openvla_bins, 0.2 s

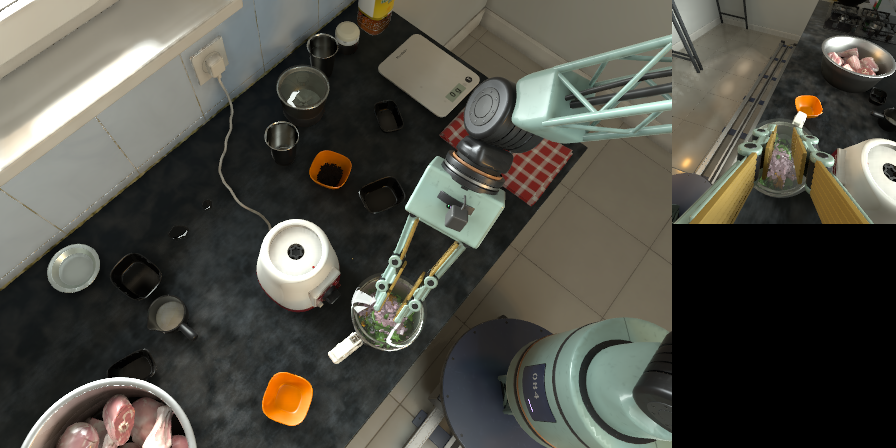R 97 129 766, -40 81 42, -85 -50 16, 25. Base. Camera 966, 4 -36 -93

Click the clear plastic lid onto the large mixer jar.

128 128 128 128 128 128 15 128 128 128
